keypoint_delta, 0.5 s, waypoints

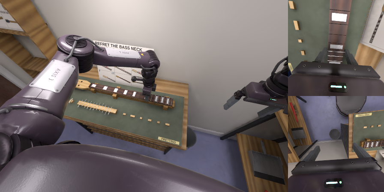R 379 372 199, 0 100 0, -96 0 27, 110. L 26 599 428, 0 100 0, 25 0 97, 59. Base. Head 16 54. Camera 677, 0 82 58, 100 0 0

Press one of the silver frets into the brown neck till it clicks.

R500500500 L502510499498500490503500509 B500500500
